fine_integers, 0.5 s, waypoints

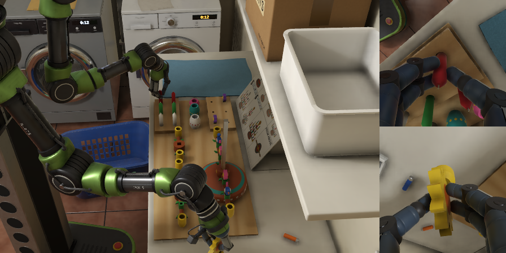R 653 -297 172, 9 13 -99, -82 58 0, 11, tips 0 -15 146, 12 11 146, -12 14 146. L 318 464 80, 0 0 -100, 50 87 0, 6, tips 0 11 145, 12 -12 146, -12 -11 147. Base. Camera 707 -1022 1233, -13 74 -66, 99 17 0
65287,-29716,17178,-13792,26604,1056,1106,0,-1540,14576,1152,1132,14642,-1152,1420,14577,31790,46445,8002,8090,30338,34,562,0,1145,14520,1151,-1192,14638,-1152,-1062,14674,0,0,0

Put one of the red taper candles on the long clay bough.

65289,-29778,17199,-13790,26600,1065,0,0,615,13598,1152,-352,13958,-1151,-430,13742,34872,41484,15452,9968,29874,-137,0,0,348,14221,1151,-632,14445,-1151,-310,14374,13,-44,-4
